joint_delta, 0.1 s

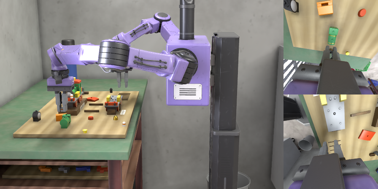R joints 143 60 45 136 -44 -91 -2, 359 -210 106, 0 0 -100, 100 4 0, 23. L joints 112 45 68 95 -45 -99 -11, 534 209 104, 1 0 -100, -100 -3 -1, 12. Torso joints 705. Base. Camera 53 1684 526, 11 -96 -24, -99 -11 -2

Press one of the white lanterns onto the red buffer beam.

R499500500500499501500500 L523465507570517511593489 B500500500
